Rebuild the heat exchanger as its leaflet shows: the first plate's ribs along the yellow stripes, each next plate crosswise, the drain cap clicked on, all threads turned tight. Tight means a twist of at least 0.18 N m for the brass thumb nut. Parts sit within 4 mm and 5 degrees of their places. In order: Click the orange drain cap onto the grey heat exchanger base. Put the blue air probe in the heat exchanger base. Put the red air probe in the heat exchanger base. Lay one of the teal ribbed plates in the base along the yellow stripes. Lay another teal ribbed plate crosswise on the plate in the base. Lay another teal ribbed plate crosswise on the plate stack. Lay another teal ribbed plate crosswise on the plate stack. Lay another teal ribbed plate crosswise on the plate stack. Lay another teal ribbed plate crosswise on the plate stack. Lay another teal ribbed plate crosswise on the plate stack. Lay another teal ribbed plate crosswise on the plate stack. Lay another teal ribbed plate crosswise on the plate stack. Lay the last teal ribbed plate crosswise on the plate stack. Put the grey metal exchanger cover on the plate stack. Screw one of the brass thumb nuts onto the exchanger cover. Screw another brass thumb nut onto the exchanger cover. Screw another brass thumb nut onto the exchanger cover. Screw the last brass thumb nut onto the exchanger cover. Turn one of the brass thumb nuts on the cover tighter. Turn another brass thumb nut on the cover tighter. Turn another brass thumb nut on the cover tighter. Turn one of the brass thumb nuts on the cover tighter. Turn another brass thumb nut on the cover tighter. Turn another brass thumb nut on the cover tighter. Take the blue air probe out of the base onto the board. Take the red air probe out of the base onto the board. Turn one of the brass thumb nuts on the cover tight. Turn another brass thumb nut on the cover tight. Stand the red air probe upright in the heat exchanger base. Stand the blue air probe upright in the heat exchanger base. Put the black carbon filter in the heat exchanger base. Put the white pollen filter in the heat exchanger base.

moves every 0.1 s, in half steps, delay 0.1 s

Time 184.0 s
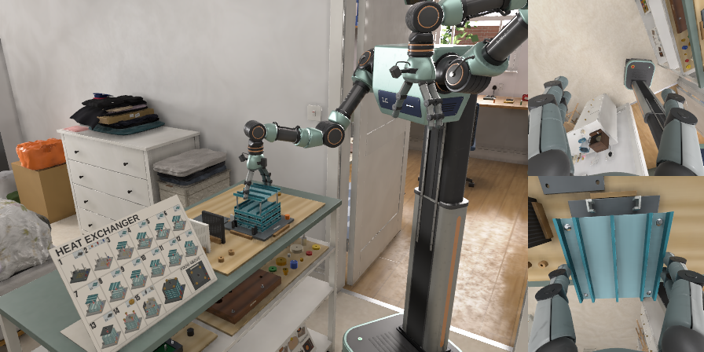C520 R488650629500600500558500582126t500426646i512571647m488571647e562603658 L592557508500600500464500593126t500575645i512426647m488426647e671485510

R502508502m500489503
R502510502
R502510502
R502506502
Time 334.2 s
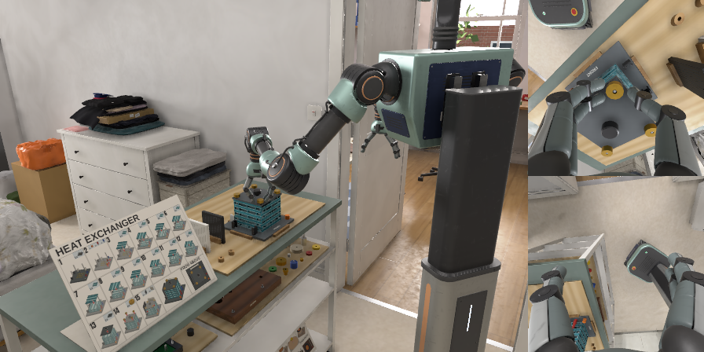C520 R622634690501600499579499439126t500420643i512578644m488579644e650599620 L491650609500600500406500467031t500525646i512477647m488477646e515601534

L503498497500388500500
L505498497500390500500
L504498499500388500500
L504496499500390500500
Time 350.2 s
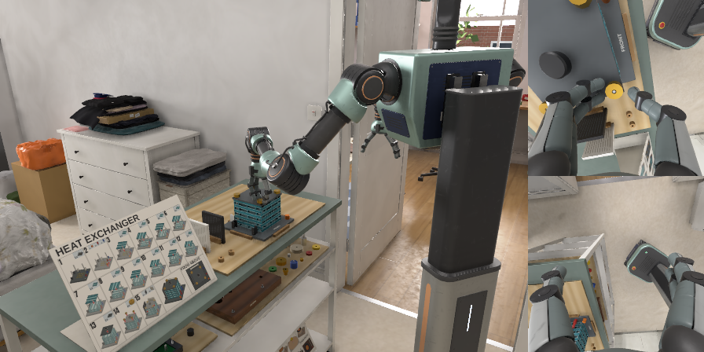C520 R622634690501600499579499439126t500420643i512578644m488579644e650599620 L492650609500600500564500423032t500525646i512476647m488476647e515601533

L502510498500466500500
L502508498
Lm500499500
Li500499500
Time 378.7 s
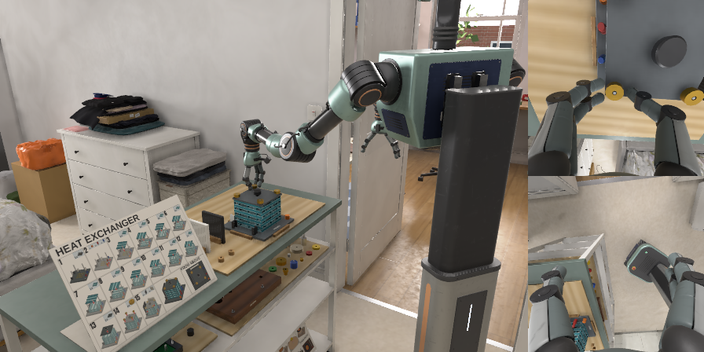C520 R622634690501600499579499439126t500420643i512578644m488579644e650599620 L484652648500600500444500417030t500524645i512476647m488476647e525594579

L507490495500492500500t500502500
L505492495500452500500t500500499
L505494497500414500500t500499500
L504496499500396500500
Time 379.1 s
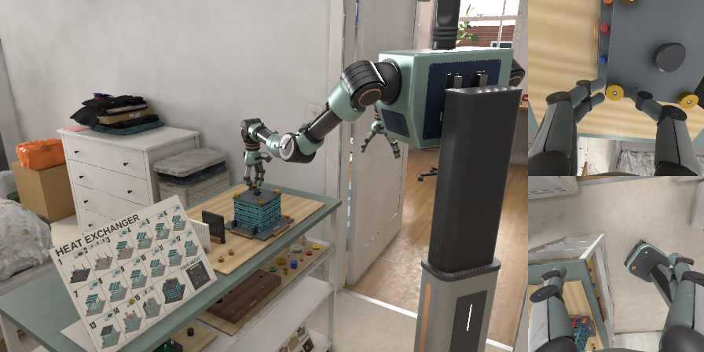C520 R622634690501600499579499439126t500420643i512578644m488579644e650599620 L485651648500600500456500410033t500526646i512476647m488476647e525594578

L504496499500394500500
L504496499500394500500
L504496499500396500500
L504498499500394500500
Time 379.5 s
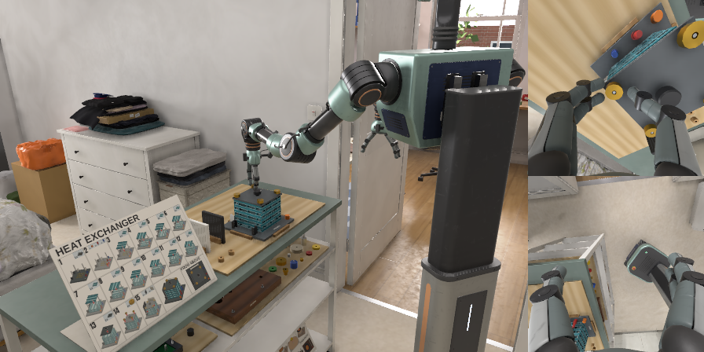C520 R622634690501600499579499439126t500420643i512578644m488579644e650599620 L485651648500600500531500405032t500525646i512476647m488476647e525594578

L502498498500396500500
L502496498502396500500
L502496498502394500500
L504498499500394500500
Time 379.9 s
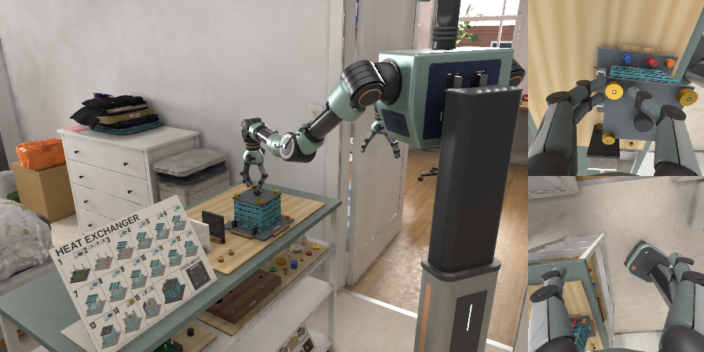C520 R622634690501600499579499439126t500420643i512578644m488579644e650599620 L485650648500600500590500456032t500525646i512476647m488476647e525594579

L502498498500394500500
L502498500500396500500
L502498500500398500500
L502496498500398500500
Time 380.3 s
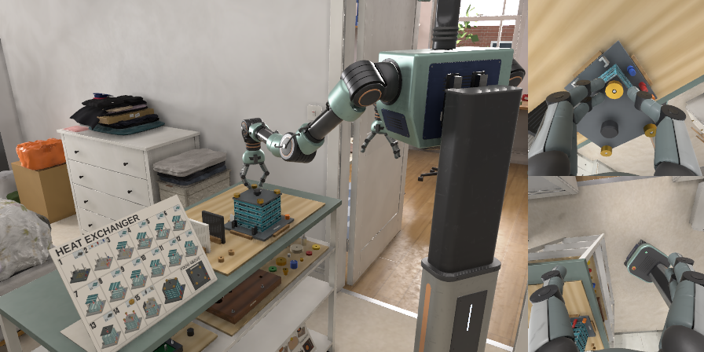C520 R622634690501600499579499439126t500420643i512578644m488579644e650599620 L485651649500600500594500533032t500525646i512476647m488476647e525594579

L502498498500394500500
L500500498500394500500
L502502498500410500500
L502506498500448500500
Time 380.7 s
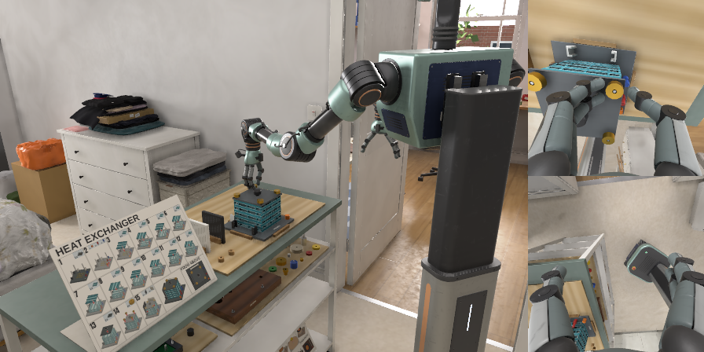C520 R622634690501600499579499439126t500420643i512578644m488579644e650599620 L485651649500600500544500590032t500525646i512476647m488476647e525594579

L502508498500484500500
L502506498
hold
hold
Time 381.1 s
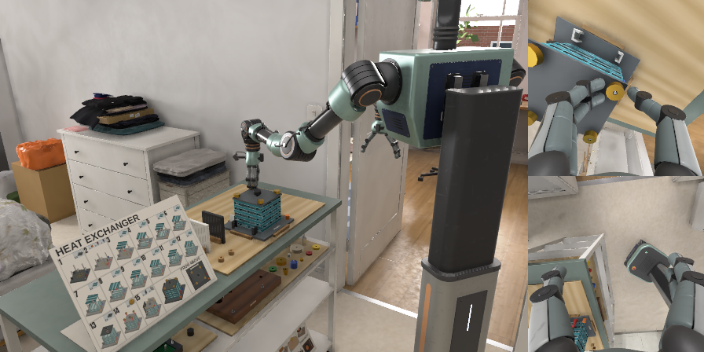C520 R622634690501600499579499439126t500420643i512578644m488579644e650599620 L485652649500600500522500598031t500525646i512477646m488476646e525593580

Lt500498499i500501500m500501500
Lt500489499i500510500m500510500
Lt500488500i500511500m500511500
Lt500499500i500501500m500501500
Lt500495497i500502498m500502498
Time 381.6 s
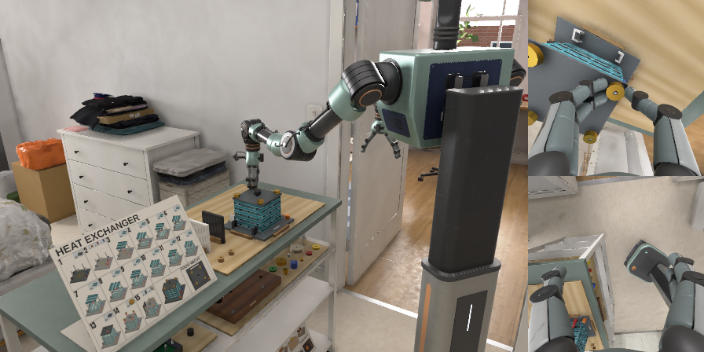C520 R622634690501600499579499439126t500420643i512578644m488579644e650599620 L485652649500600500522500598019t500519646i512482646m488482646e525593580

Lt500486493i500509496m500508496
Lt500480490i500515495m500513495
L503502497502528500500i500514495
L503502497502564500500t500480491i500516495m500514495
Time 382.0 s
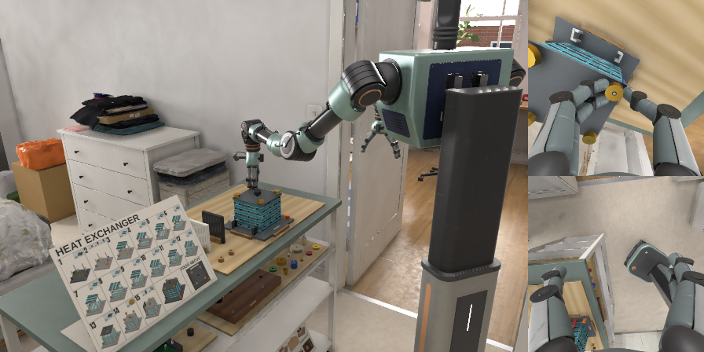C520 R622634690501600499579499439126t500420643i512578644m488579644e650599620 L485652649500600500522500598016t500517644i512483645m488484645e525593580

L503502497500586500500
L503502497500592500500m500511496
L502502498500592500500i500517494
L502502498500590500500
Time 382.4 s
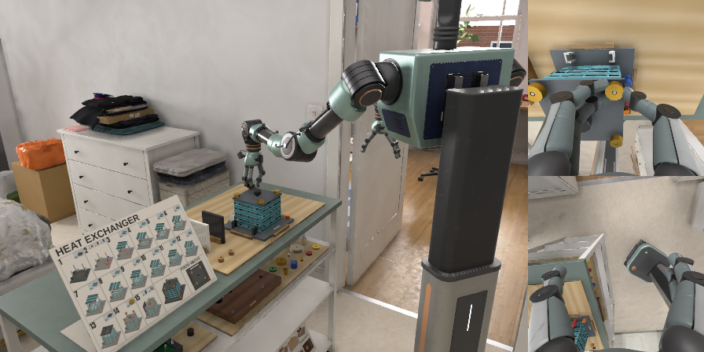C520 R622634690501600499579499439126t500420643i512578644m488579644e650599620 L486652649500600500570500572015t500516644i512482645m488486645e525594579

L502502498500566498500
L502502498500530498500
hold
hold
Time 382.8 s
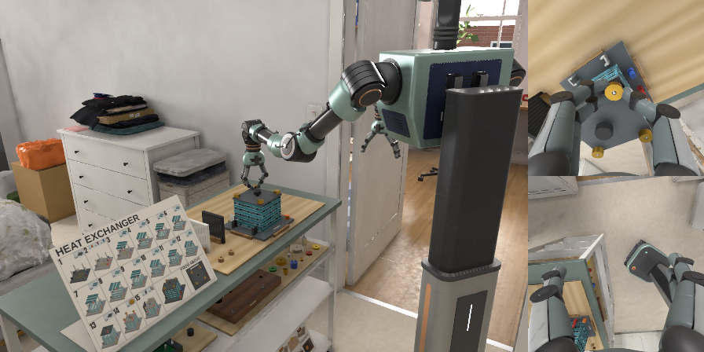C520 R622634690501600499579499439126t500420643i512578644m488579644e650599620 L486652648500600500594500534014t500515644i512482645m488486645e525594579

L502498498500500500500
hold
hold
hold
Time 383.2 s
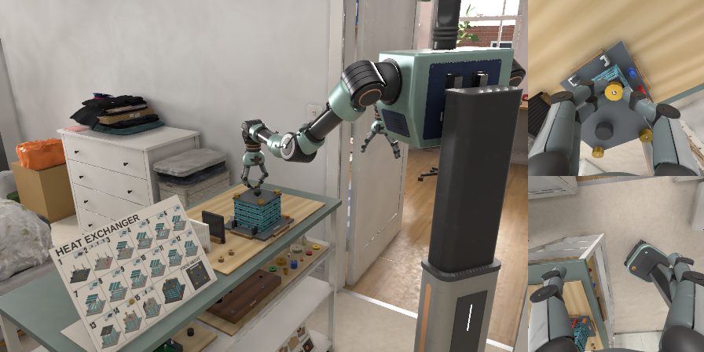C520 R622634690501600499579499439126t500420643i512578644m488579644e650599620 L486652648500600500594500535014t500515644i512482645m488486645e525594579

L502498498500500500500
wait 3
Lt500485494i500515495m500510497
Lt500494498i500507499m500504499
Lt500501500i500499500m500499500
L502498498t500502500i500498500m500498500
Lt500503500i500497500m500497500
Lt500503500i500497500m500497500
hold
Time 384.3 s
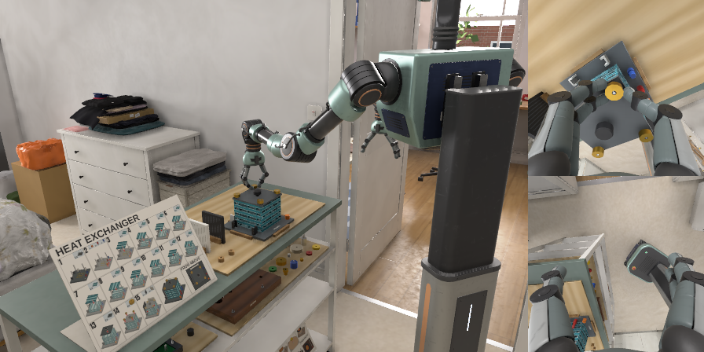C520 R622634690501600499579499439126t500420643i512578644m488579644e650599620 L485652648500600500594500535020t500518644i512479646m488483645e525594579

Li500499500m500497500
Li500501500
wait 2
L502490498500502500500m500499500
L501480496
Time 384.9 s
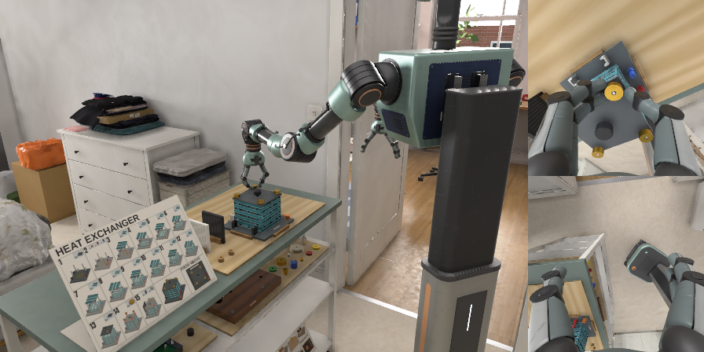C520 R622634690501600499579499439126t500420643i512578644m488579644e650599620 L486652648500600500594500534024t500520644i512479646m488480645e525594579

L493464486502486500500t500501500m500499500
L482452471502462500500t500503501i500499501m500498501
L465460447500434500500t500504501i500498501m500497501
L450478428500410500500
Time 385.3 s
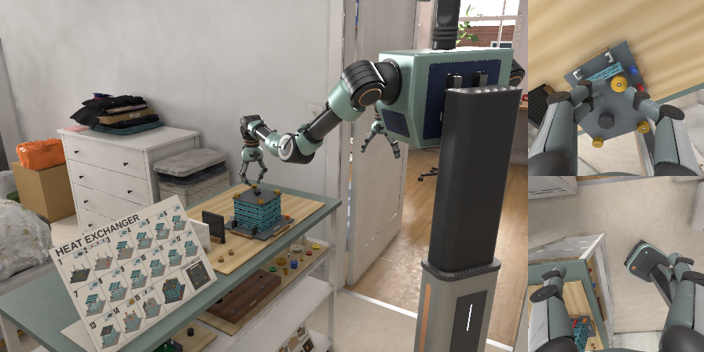C520 R622634691501600499579499439126t500420643i512578644m488579644e650599620 L483646646500600500589500545025t500521644i512479646m488479645e523594576

L444500418500398498500i500498500
L444514420500398498500
L460530442500422500500t500501500
L480540471500450500500
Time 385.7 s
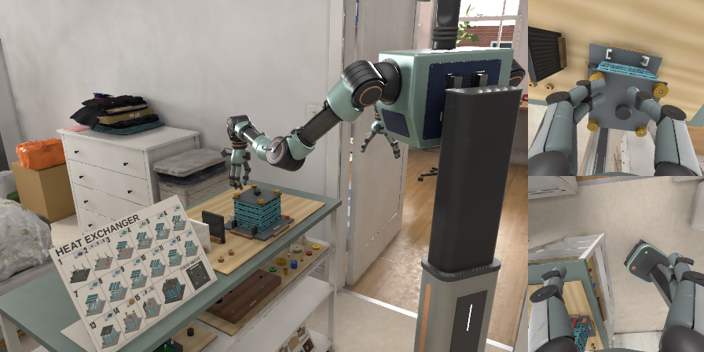C520 R622634690501600499579499439126t500420643i512578644m488579644e650599620 L472645630500600500538500592030t500524645i512476646m488477646e514595562

L498536489500476500500
L504522499
L504508499
hold
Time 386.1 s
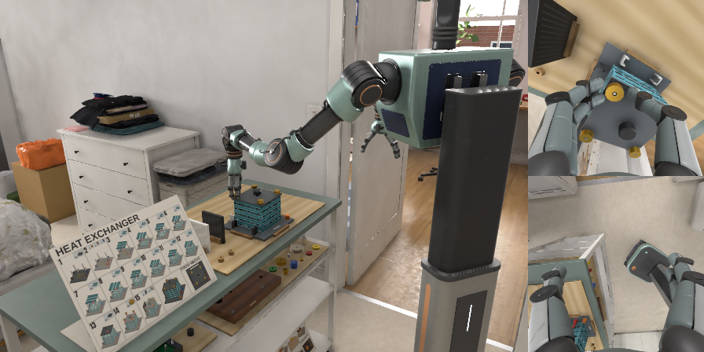C520 R622634690501600499579499439126t500420643i512578644m488579644e650599620 L469652626500600500516500599031t500524645i512476646m488476646e513595559

Lt500501501m500499501
Lm500499501
Lt500499501i500502500m500501501
Lt500490500i500511500m500509501
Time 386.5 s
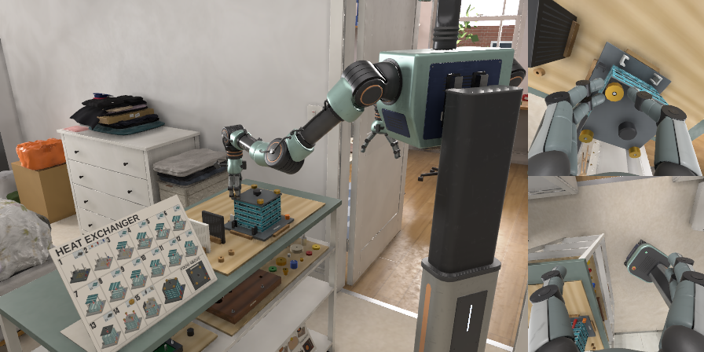C520 R622634690501600499579499439126t500420643i512578644m488579644e650599620 L469652626500600501516499599031t500525645i512476646m488477646e513595560

Lt500489500i500512500m500511500
Lt500492498i500505499m500506499
Lt500485494i500510496m500511496
Lt500478489i500516492m500516493
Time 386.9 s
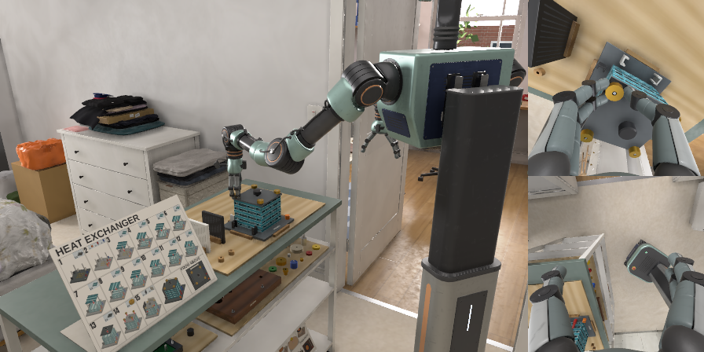C520 R622634690501600499579499439126t500420643i512578644m488579644e650599620 L469652626500600501516499599018t500518646i512483647m488482647e513595560

L502504498498504500500
L503504497498536500500t500478490i500517493m500517494
L505504497500580502500t500479490
L505504497500604502500
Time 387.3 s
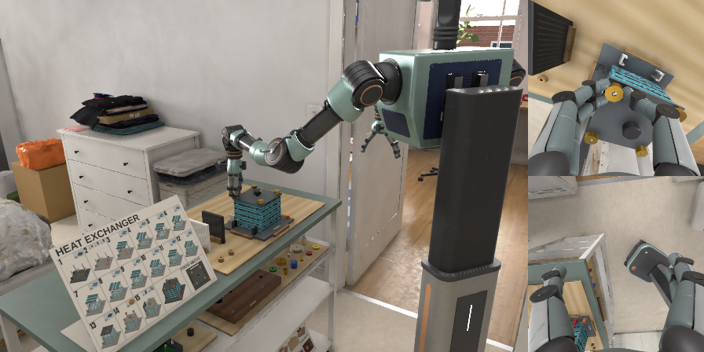C520 R622634690501600499579499439126t500420643i512578644m488579644e650599620 L469652626500600500533500594015t500516644i512484646m488484646e513595560

L505504497500610500500
L503504497500612500500
L503504497500612500500
L503504497498610500500
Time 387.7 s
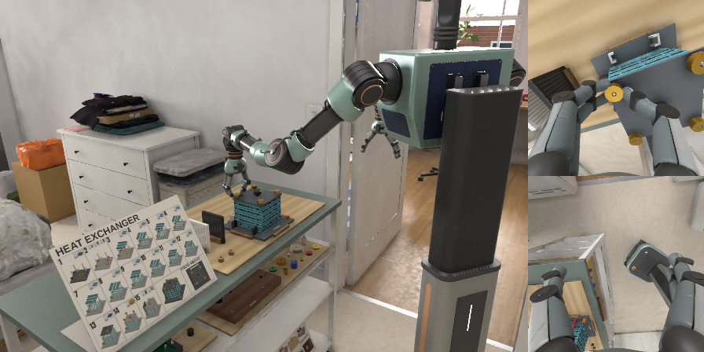C520 R622634690501600499579499439126t500420643i512578644m488579644e650599620 L469652626500600501591500541015t500516644i512484646m488483646e513596559

L503504497498610500500
L503504497500610500500
L502504498500610500500
L503504503502576500500
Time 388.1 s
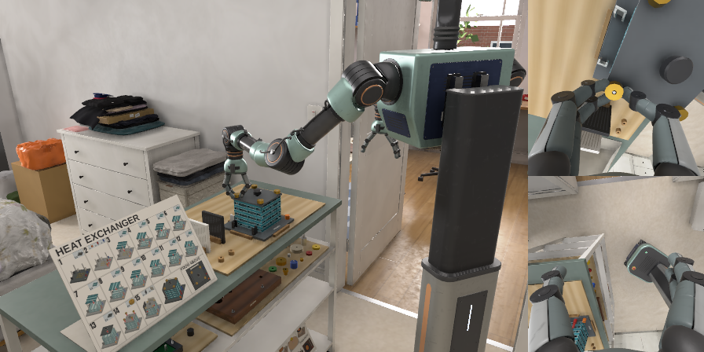C520 R622634690501600499579499439126t500420643i512578644m488579644e650599620 L469652625500600500593500464015t500516644i512483646m488486646e513596559

L505504505t500480491i500518494m500511495
L505504505500508500500i500520493m500507497
hold
L507504506
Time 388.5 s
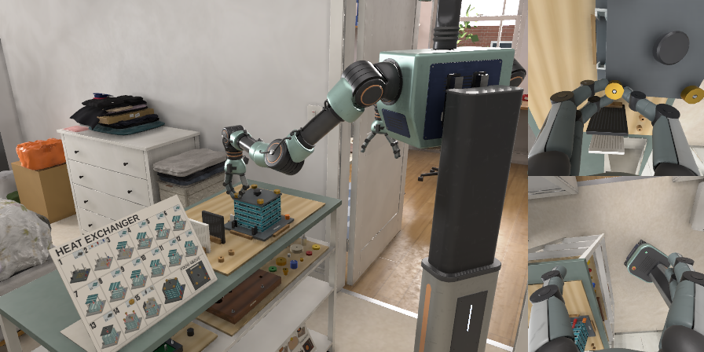C520 R622634690501600500579499439126t500420643i512578644m488579644e650599620 L469652625499600500583501444013t500516644i512482646m488489645e513596558

L502498500500500500500
hold
hold
hold
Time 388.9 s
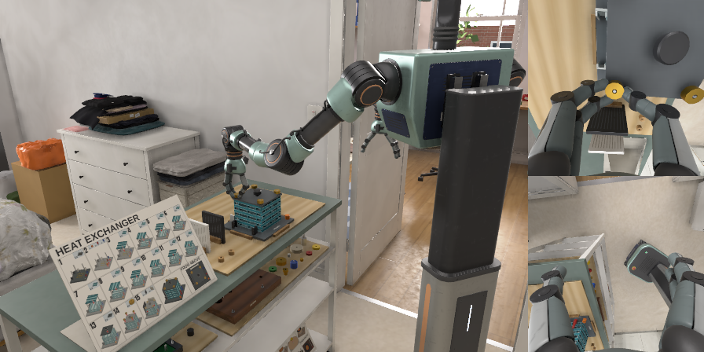C520 R622634690501600499579499439126t500420643i512578644m488579644e650599620 L468652625499600500583500444013t500516644i512482646m488489645e513596558

L502498498500500500500
hold
hold
hold
hold
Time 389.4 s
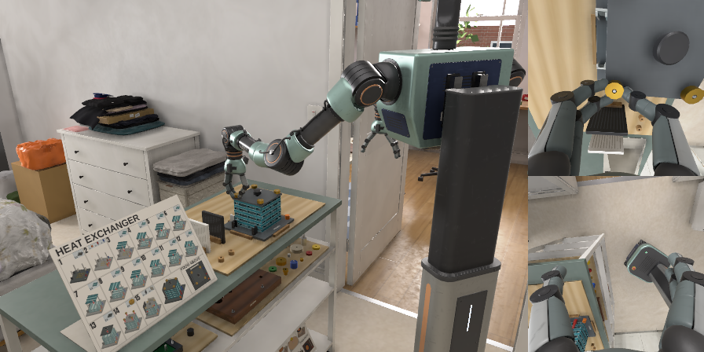C520 R622634690501600499579499439126t500420643i512578644m488579644e650599620 L468652624500600500583500444013t500515644i512482646m488489645e513596558

L502498498500500500500i500521492
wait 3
Lt500487494i500514495m500505498
Lt500497499i500504499m500501500
Lt500501500i500499500m500499500
Lt500502500i500498500m500498500
Lt500503500i500497500m500496500
Lt500505500i500495500m500492500
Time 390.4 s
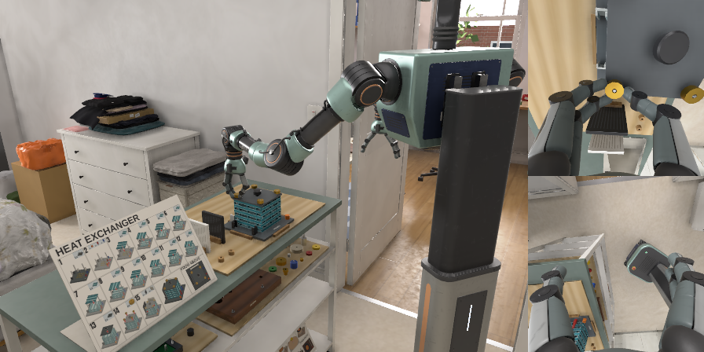C520 R622634690501600499579499439126t500420643i512578644m488579644e650599620 L468652624500600500583500444017t500518644i512480646m488488645e513596558

Lt500507501i500495500m500489501
Lt500508501i500498500
Lt500508501
Lt500507501
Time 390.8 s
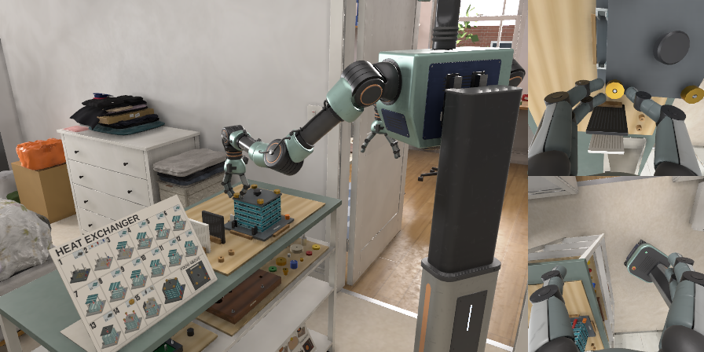C520 R622634690501600499579499439126t500420643i512578644m488579644e650599620 L468652624500600500583500444030t500524645i512475646m488478646e513596558

L504496499
L506492501500502500500t500504501
L507488506500492500500t500501501
L507490506500450500500t500497500
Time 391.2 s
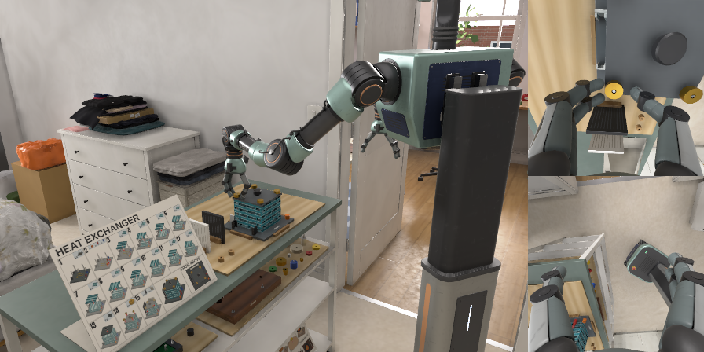C520 R622634690501600499579499439126t500420643i512578644m488579644e650599620 L469651625500600500583500444036t500529646i512476646m488477646e513596558

L506494501502410500500t500496500
L504498499502396500500
L502498498500390500500
L502496500500392500500
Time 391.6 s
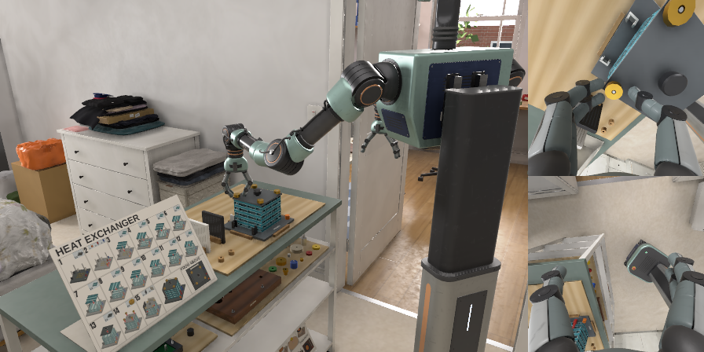C520 R622634690501600499579499439126t500420643i512578644m488579644e650599620 L469651626500600500600500506033t500526646i512476646m488477646e513596558

L502496500500392500500
L502498500500392500500
L502498500500392500500
L502500498500392500500
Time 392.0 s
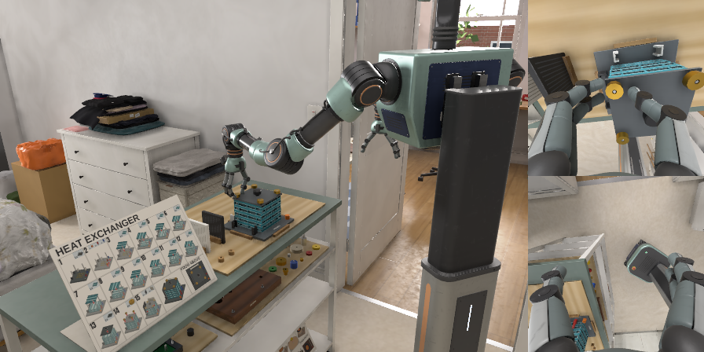C520 R622634690501600499579499439126t500420643i512578644m488579644e650599620 L469651626500600500564500576032t500526646i512476646m488477646e513595559

L500502498500406500500
L502508498500446500500
L502508498
L503506497
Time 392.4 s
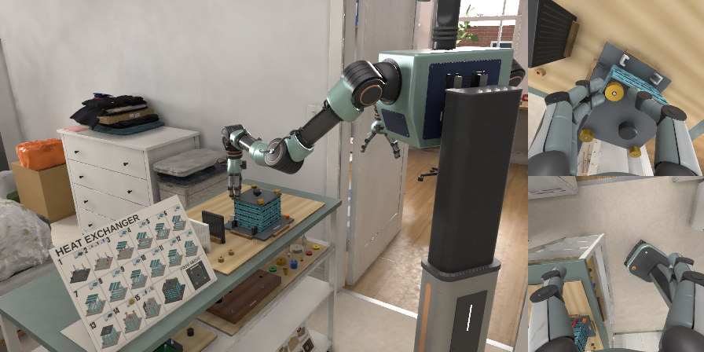C520 R622634690501600499579499439126t500420643i512578644m488579644e650599620 L469652626500600500516500599032t500525645i512476646m488477646e513595560

hold
Lm500499501
hold
Lt500494500i500505500m500504501
Lt500488500i500511500m500511500
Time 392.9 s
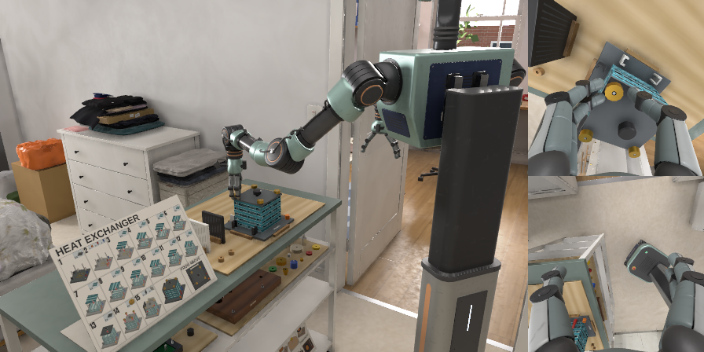C520 R622634690501600499579499439126t500420643i512578644m488579644e650599620 L469652626500600501515499599031t500525645i512476646m488477646e513595560

Li500511500m500511500
Lt500494498i500505499m500506499
L503506497t500487494i500511495m500509496
Lt500481490i500516493m500514494
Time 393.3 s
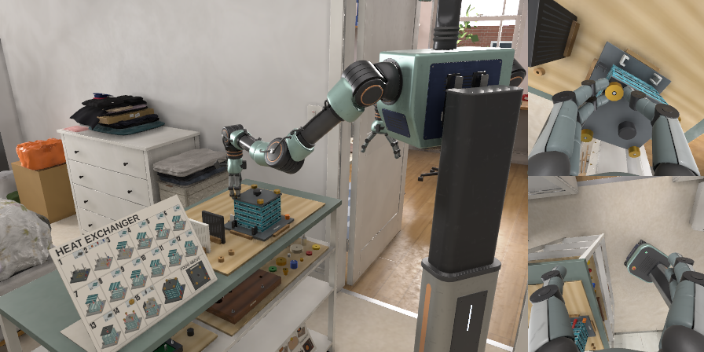C520 R622634690501600499579499439126t500420643i512578644m488579644e650599620 L469652626500600500515499599017t500517645i512482647m488484646e513595560

L503504497500514500500t500480490m500514494
L505504497500554502500t500479490i500517493m500515494
L505502497500592502500t500480491
L503502495498608500500
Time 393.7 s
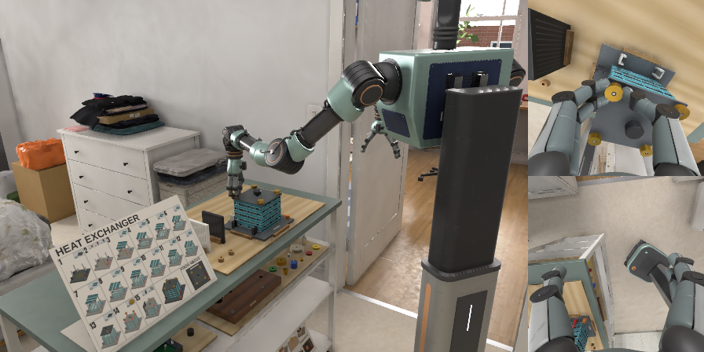C520 R622634690501600499579499439126t500420643i512578644m488579644e650599620 L469652626500600500540500592014t500515644i512483646m488485645e513596560

L503504495498612500500
L503504497500612500500i500520492
L503504497500604500500
L503504497500576500500t500481491i500525489m500514495
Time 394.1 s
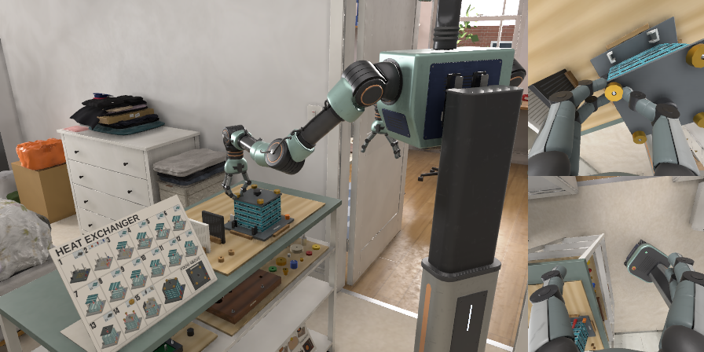C520 R622634690501600499579499439126t500420643i512578644m488579644e650599620 L469652626500600500593500536015t500515644i512480647m488485645e514596559

L503504497500552500500i500521491
L503504497500542500500
L503504497500540500500
L502504498498538500500
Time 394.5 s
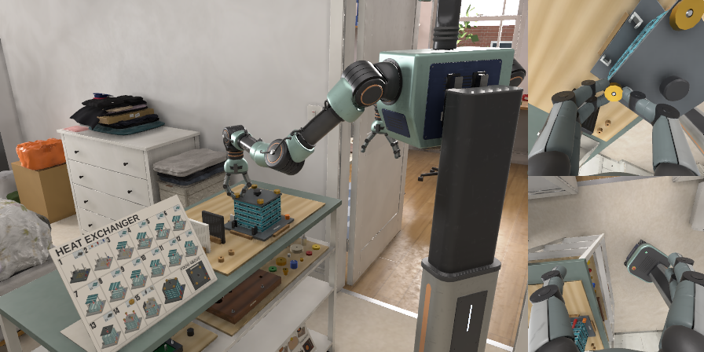C520 R622634690501600499579499439126t500420643i512578644m488579644e650599620 L469652626500600501600500499014t500515644i512483646m488485645e513596559

L502504498498548500500
L502504498500574500500
L500504498500586500500
L502504498500556500500
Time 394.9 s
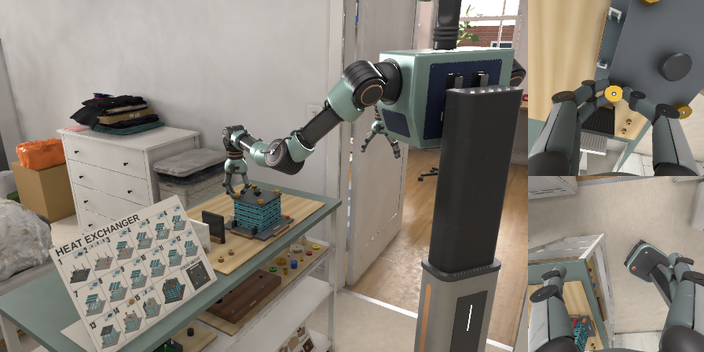C520 R622634690501600499579499439126t500420643i512578644m488579644e650599620 L469652625500600500590500457014t500515644i512483646m488485645e513596559

L502504498500520500500
hold
hold
L502498498500500500500
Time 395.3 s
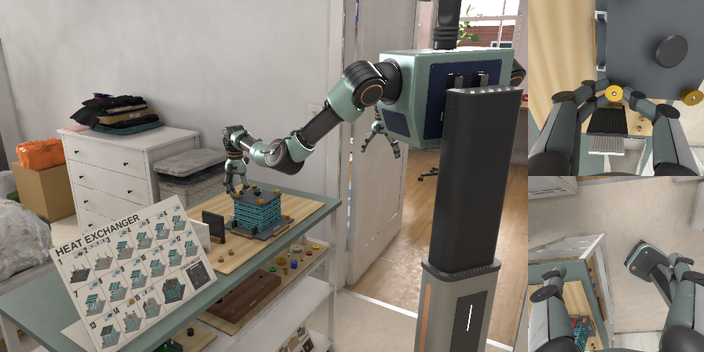C520 R622634690501600499579499439126t500420643i512578644m488579644e650599620 L469652625500600500583500444014t500515644i512483647m488485645e513596559

hold
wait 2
L502496498500500500500
hold
hold
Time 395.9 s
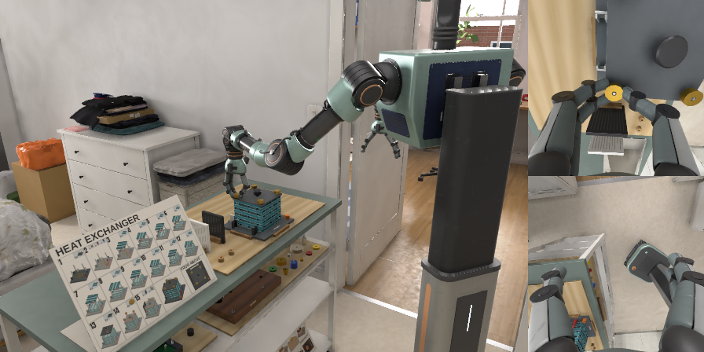C520 R622634690501600499579499439126t500420643i512578644m488579644e650599620 L469652625500600500583500445014t500515644i512483647m488485645e513596558

hold
Lt500483493i500517493m500512496
Lt500493497i500507497m500505498
Lt500501500i500499500m500499500
Lt500502500i500498500m500498500
Lt500503500i500496500m500497500
Lt500503500i500496500m500496500
Lt500506500i500495500m500494500
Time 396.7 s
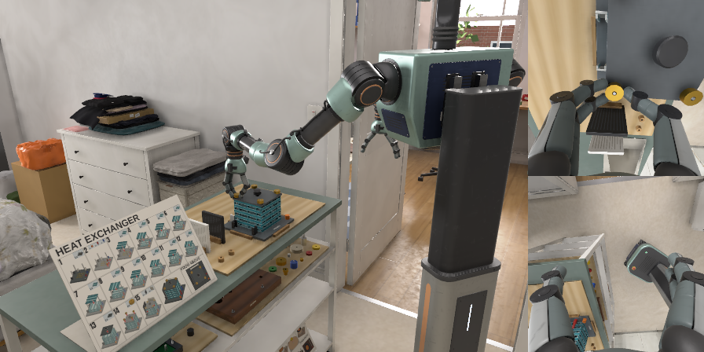C520 R622634690501600499579499439126t500420643i512578644m488579644e650599620 L469652625500600500583500444021t500519644i512480647m488482646e513596558

Lt500505501
Lt500504501i500498500m500496501
hold
Lt500502501
L504494499500502500500t500503501
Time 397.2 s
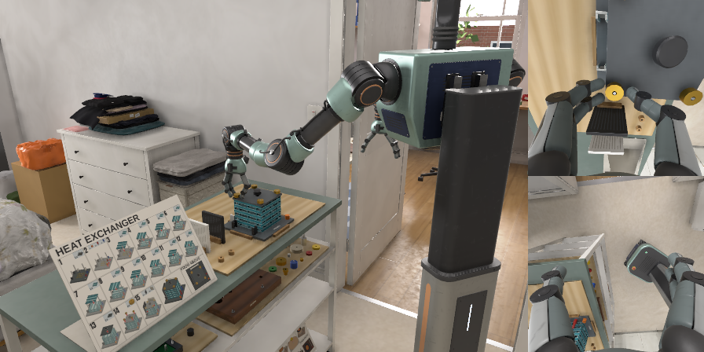C520 R622634690501600499579499439126t500420643i512578644m488579644e650599620 L469652625500600500583500444030t500524645i512476647m488476647e513596558

L504490499500500500500
L504490501500466500500t500501500
L504494501500424500500
L504496501500398500500
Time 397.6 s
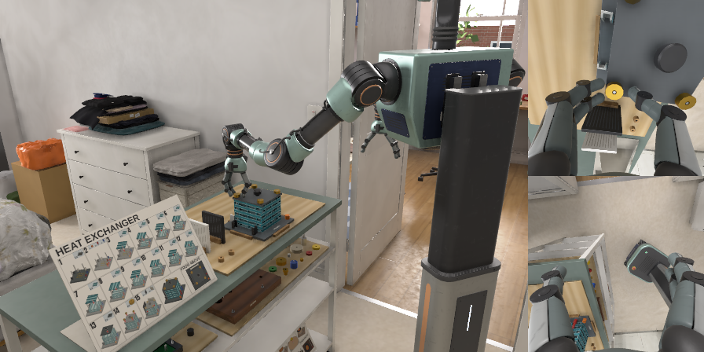C520 R622634690501600499579499439126t500420643i512578644m488579644e650599620 L469651626500600500591500460033t500526646i512476647m488476647e513595559

L502498498500392500500t500499500
L502498498502394500500
L502496500500394502500
L502496500500390500500
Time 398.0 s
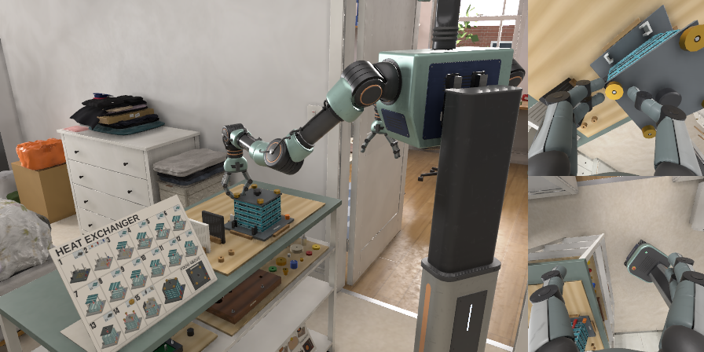C520 R622634690501600499579499439126t500420643i512578644m488579644e650599620 L469651626500600500593500537032t500525646i512476647m488476647e513595559

L502498500500392500500
L502500498500392500500
L502500498500394500500
L502504498500428500500
